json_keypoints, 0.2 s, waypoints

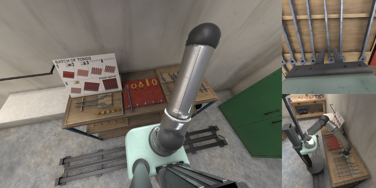R 472 -315 49, -1 0 -100, -6 100 0, 28. Base. Camera 1 137 685, 52 -10 -85, -19 -98 0
{"arm": {"points": [472.9, -314.4, 169.0, 473.7, -338.7, 49.1, 470.8, -290.7, 49.0]}, "base": [0.0, 0.0, 0.000]}

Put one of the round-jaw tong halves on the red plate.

{"arm": {"points": [472.2, -314.3, 157.1, 473.0, -338.6, 37.2, 470.2, -290.6, 37.1]}}
